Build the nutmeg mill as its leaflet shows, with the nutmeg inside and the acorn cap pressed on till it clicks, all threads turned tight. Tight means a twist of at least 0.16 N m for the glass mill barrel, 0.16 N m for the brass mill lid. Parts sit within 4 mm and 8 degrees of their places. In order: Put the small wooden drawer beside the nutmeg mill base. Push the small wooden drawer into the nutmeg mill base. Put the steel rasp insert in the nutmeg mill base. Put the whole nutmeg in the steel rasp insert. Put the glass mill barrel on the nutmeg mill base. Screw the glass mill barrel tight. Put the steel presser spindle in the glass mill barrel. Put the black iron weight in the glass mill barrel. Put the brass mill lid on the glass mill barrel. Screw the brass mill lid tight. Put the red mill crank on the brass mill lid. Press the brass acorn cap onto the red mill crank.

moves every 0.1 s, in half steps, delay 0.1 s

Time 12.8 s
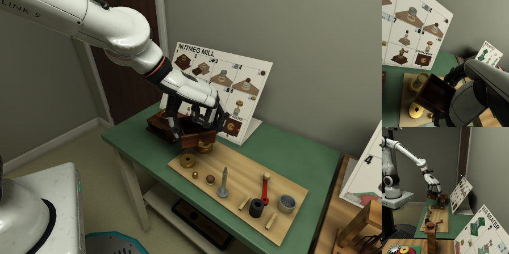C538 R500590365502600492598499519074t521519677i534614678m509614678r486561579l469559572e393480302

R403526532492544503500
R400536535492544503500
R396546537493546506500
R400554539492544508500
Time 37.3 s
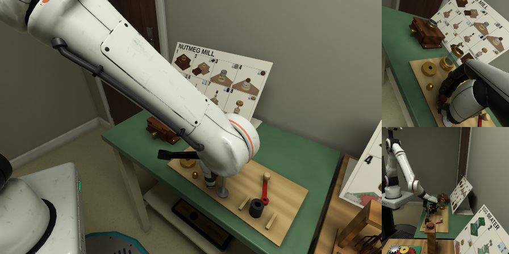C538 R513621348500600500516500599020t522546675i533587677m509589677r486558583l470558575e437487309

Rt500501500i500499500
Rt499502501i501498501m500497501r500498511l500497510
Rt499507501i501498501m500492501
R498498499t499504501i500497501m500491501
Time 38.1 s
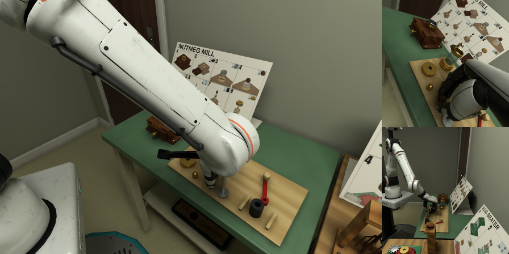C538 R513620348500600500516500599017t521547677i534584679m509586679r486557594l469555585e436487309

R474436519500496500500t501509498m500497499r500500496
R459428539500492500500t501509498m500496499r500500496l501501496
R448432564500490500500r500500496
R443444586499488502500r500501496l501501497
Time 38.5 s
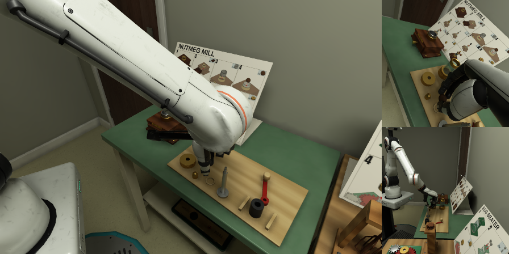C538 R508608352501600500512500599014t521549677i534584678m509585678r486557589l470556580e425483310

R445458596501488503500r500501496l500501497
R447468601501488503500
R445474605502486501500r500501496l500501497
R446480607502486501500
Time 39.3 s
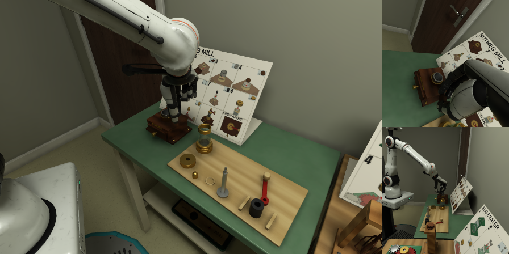C538 R484595397500600498493502600014t521549677i534584678m509585678r486559581l469559573e415481316

R467508571504494502500
R477514547504496502500
R488508523
R498502505504498500500
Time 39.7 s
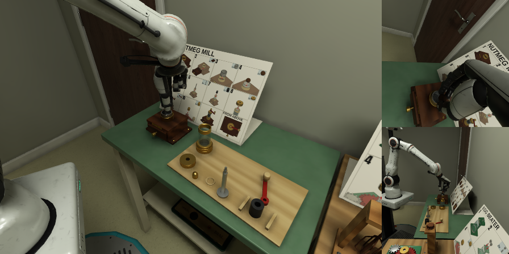C538 R477597412500600498488502599014t521549677i534584678m509585678r485560580l469559572e417482322

Rt500507498m499497499r500501499
Rt500505498i500497499m499498499
R498500499r500501500
R498508499t500503499i500498500m500499499r500500502l501499502
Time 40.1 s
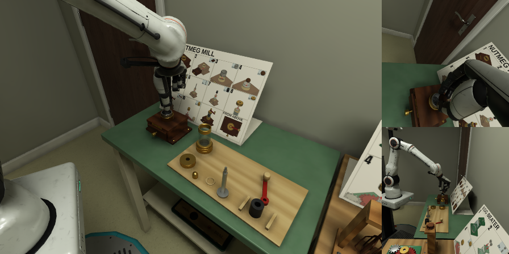C538 R477597413500600500487500599014t521549676i534584678m509585678r486561579l469559572e418482322

R497516501t500502500i499499500r500499503l501499503
R497516501r500499504l501499504
R498512499m500499500r500499503l501499503
R499506497t500502499r500499503l501499503
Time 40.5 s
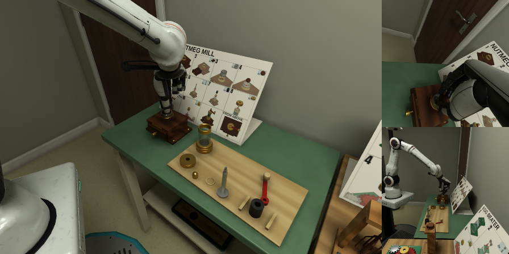C538 R477600414500600500487500599016t521548677i533584678m509585677r486560583l469558575e419483323

Rm501500500r500499503l501499503
Rr500499503
Rt500501500r500499503l500499502
Ri500499500
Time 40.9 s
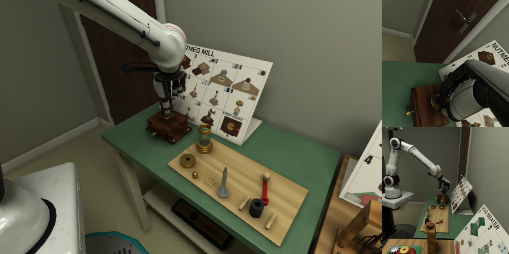C538 R477601414500600500487500599016t521548676i533584678m509585678r486559587l470557579e419483323

Ri500499500r500500499l500500499
Rt500500499i500501500m500501500r500501498
Rt500499500i500502500
Rt500498500i500503500m500502500
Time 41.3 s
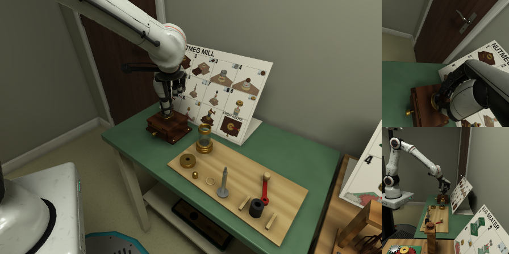C538 R477601414500600500487500599017t521547677i533584678m510586678r486558587l469556579e419483323

Rt500497500i500504500m500503500
Rt500496500i500506500m500505500
Rt500497500i500506500
Rr500500503l501500502
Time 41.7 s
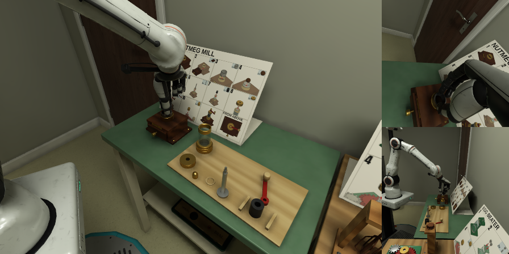C538 R477601414500600500487500599024t520544676i533588678m510589678r486559587l469556578e419483323

Ri500501500
R499496497r500499502l500500502
R500482496t501500500r500499502l500500502
R501466494r500499502l500500502
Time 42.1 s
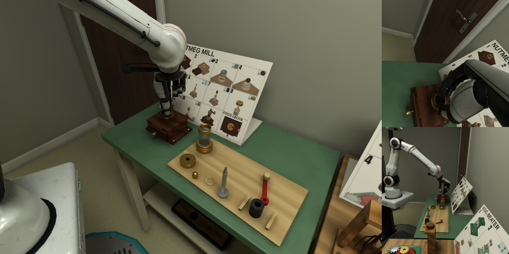C538 R477601414500600500487500599028t520542676i533592678m510591678r486559589l470556580e419483323

R503460488r500500503l500500502
R503464484m499500500r500500503l500500502
R501480487
Rl501499501
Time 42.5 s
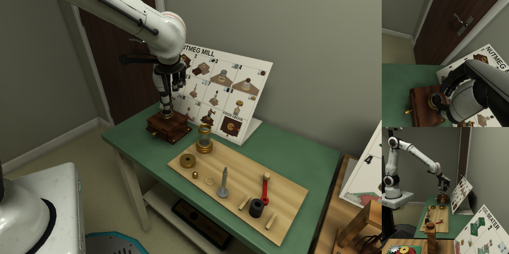C538 R477594412500600501487500599028t521542676i533592678m509591678r486558592l469556583e416482320

Rl501499501
hold
R502496496t500496500i500503500m500503500
R512482488500498500500t500491500i500508500m500509500
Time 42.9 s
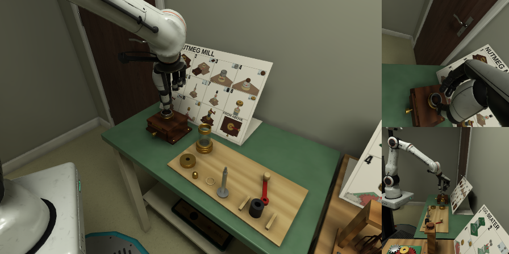C538 R477593411500600500487500599028t521542676i533592678m509591678r486558593l470555584e416481320

R526470476500494500500t500486500i500513500m500513500
R548472460500488500500
R571484444500484500500
R587496431499480502500
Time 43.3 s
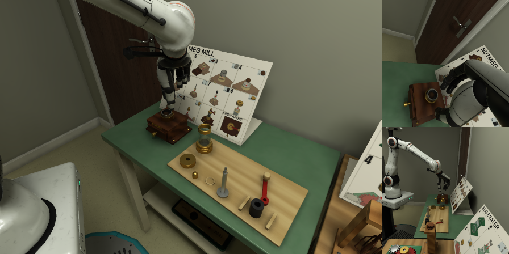C538 R483589407501600501483500598052t521530677i533603678m509603678r486558593l470555584e417482319

R591506426497478501500
R584514432497480501500
R577518438497482501500
R558522451498488499500
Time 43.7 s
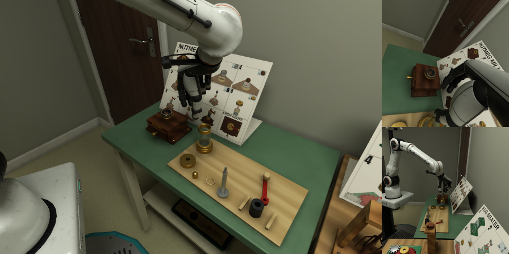C538 R501589392500600501467499595056t521528676i533605678m509605678r486558593l470555584e430486321

R539522467498492499500
R516514483
R505506493
hold
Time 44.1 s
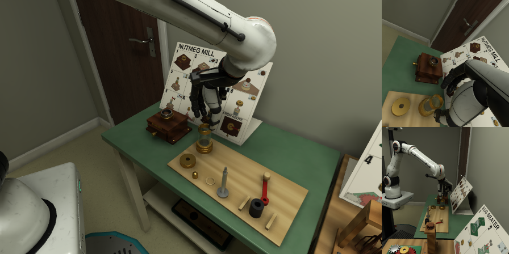C538 R511594385500600501461499592056t521528676i533605678m509605678r486558593l470555584e439490322

R498498499
hold
hold
R496518498
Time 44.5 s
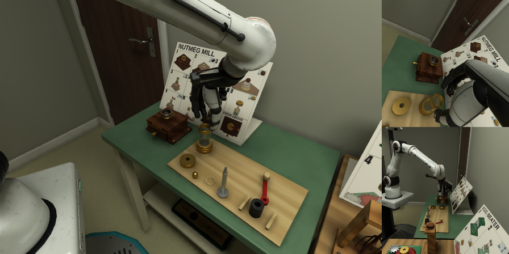C538 R511594385500600500461500592056t521528676i533605678m509605678r486558593l470555584e439490322

R496536498
R496544498
R499534497
R499520497
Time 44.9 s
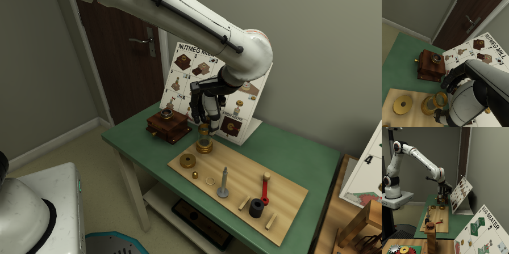C538 R511600385500600500461500592056t521528676i533605678m509605678r486558593l470555584e441491323

hold
hold
hold
Rt500507500i500495500m500495500
Rt500513500i500489500m500489500
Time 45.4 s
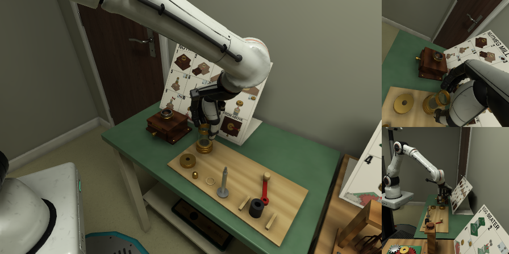C538 R511603384500600500461500592056t521528676i533605678m509605678r486558593l470555584e442491323

Rt500513500i500488500m500488500
Rt500503500i500499500m500499500
Rt501512497i499496498m500497498r500500498l500501498
Rt502524493i499490497m500491496r500500496l501500496
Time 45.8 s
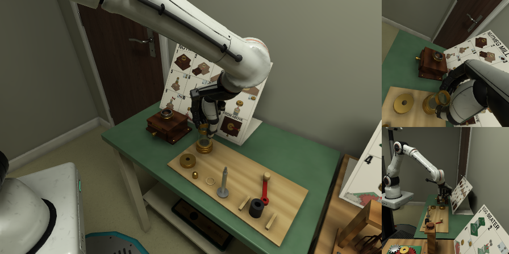C538 R511603385500600500461500592037t521537677i534596678m509595678r486558593l470555584e442492323

Rt503531490i498484496m500486495l501501496
Rr500500496l501501496
Rt503523493i498486496m499488496r499500496l501501496
Rt502520495i499487497m499490497r499500496
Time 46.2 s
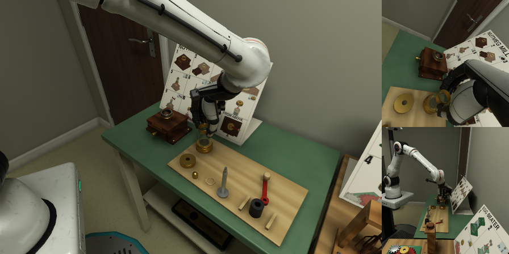C538 R511603384500600500461500592033t521541676i533596678m509595677r486558589l470556580e442492323

Rr500501496l500501497
Rr500501496l500501497
R498498499
Ri498489497m500491497r500501496l500501497
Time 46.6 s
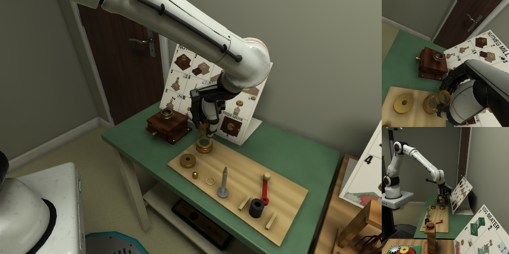C538 R511603384500600500461500592034t521540676i534595678m508594677r486558584l470558576e442491323

R498494499
R496476498500496500500
R493452501500490500500t502520495i498490498m500492498r499502499l500501499
R478434515500482500500t503523493i498488497m500490497r499502499
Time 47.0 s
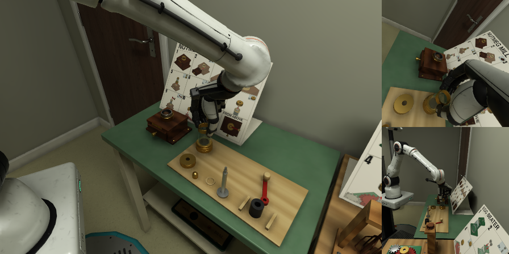C538 R510601385500600500460500592034t521540676i534596678m508594677r486559581l469559573e442491323

R462422531500472500500t503525492i498486496m500489496r499502499
R444428548499462502500t503527491i498485496m500487495
R430438561497456501500
R422452568497452501500t503526492m500488495
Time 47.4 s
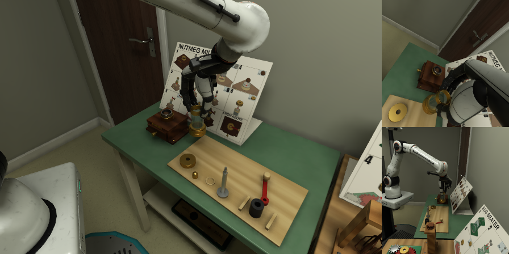C538 R503586391501600501442500581033t521540676i533596678m509594677r486561580l469560572e437489325

R419460571499452502500
R422474568501460503500
R426484564500466504500
R443498545498474504500
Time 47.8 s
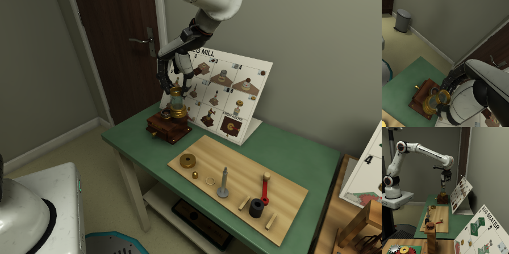C538 R486578407502600500418501557033t521540676i533596678m509594677r486561580l469560572e434490332

R460506531499484502500
R478504515501492503500
hold
hold
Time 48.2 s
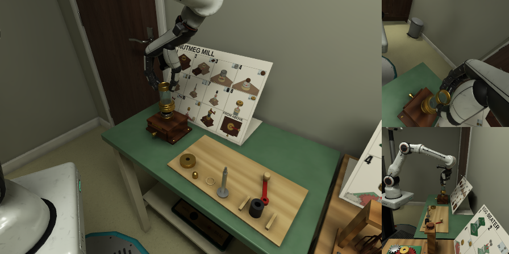C538 R477579414501600499410501545033t521540676i533596678m509594677r486561580l469560572e433491337

hold
R499514497502500501500
R497528497
R497532497
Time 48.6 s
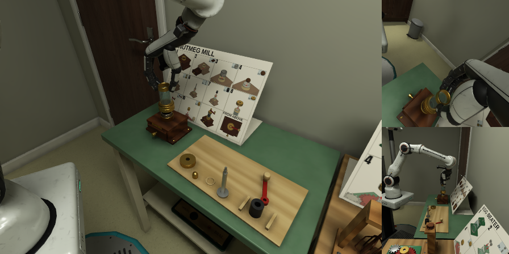C538 R477580414500600500410500544033t521540676i533596678m509594677r486561580l469560572e434492337

R499526497502500501500
R499520497
R500514496
R498506495
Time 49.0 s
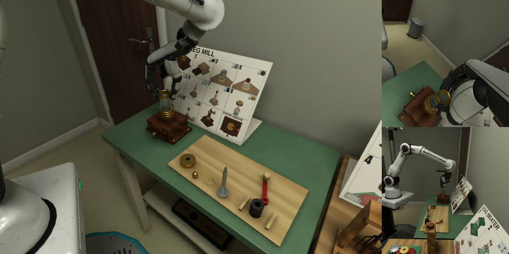C538 R477587414499600500410499545033t521540676i533596678m509594677r486561580l469560572e435493338

R499502497
Rt502527492i498485496
hold
R499502497500504500500
R499502497500526500500
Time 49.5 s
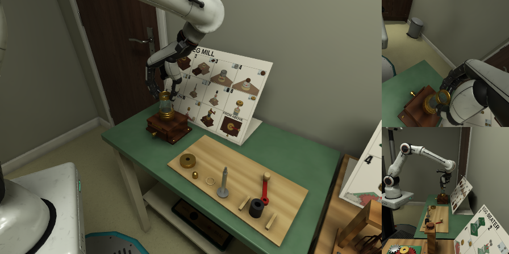C538 R477588414499600501410499545033t522540676i533596678m509594677r486561580l469560572e435493338

R499502497500552500500
R498502495501578498500
R498502495501592498500
R496502494503596499500
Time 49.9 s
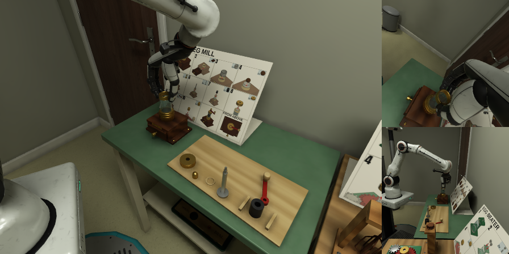C538 R477588414499600500432499573033t521540676i534596678m509594677r486561580l469560572e429488331

R496502494503592497500
R496502494502578496500
R495502496502562496500
R497502497502552496500
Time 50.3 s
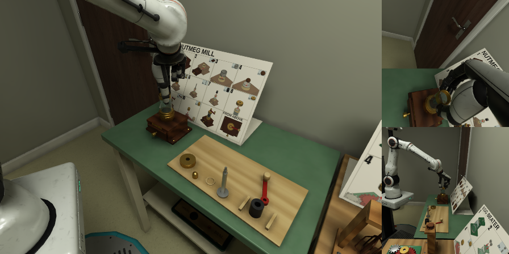C538 R477588413499600500493500600033t520540676i534596678m509595677r486561580l469560572e414481319

R497502497501552498500t504528491
R497504497501544498500
R497502497501536498500
R497502497499532497500
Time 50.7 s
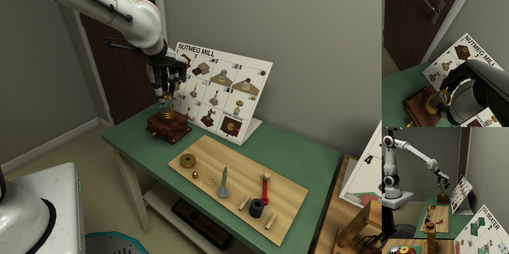C538 R476588413499600501531499595033t520541676i534596678m509595677r486561580l469560572e406479313

R497504497499530497500
R497504497499530497500
R497502497498530499500
R499504497500530500500
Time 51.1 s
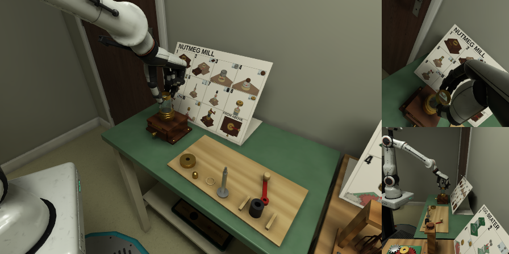C538 R476588413500600501552499585033t520541676i534596678m509595677r486561580l469560572e402479310

R499504497500530500500
R497502497498530499500
R499502497498532499500
R499502497498532499500t505528491i498484496m499487496
